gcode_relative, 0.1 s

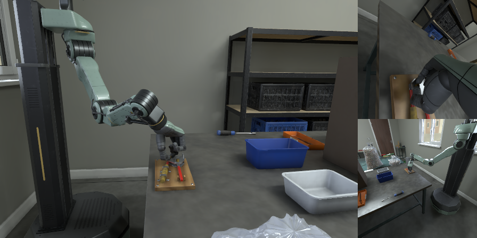R 465 -504 31, 11 -10 -99, 74 67 1, 1, tips 22 41 130, 24 70 131, 8 52 90, -13 48 80. Base. Camera 316 -1266 361, 22 95 -22, 97 -22 1

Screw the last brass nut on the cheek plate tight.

G91 G1 X-0.5 Y-0.2 Z0.2 A0.3 B-0.1 C-3.2 S0.0
M100 (thumb) 0.5 4.9 -1.8
M100 (index) 1.0 -4.1 -2.3
M100 (middle) 0.0 0.0 -2.8
M100 (ring) 0.0 0.0 -2.8
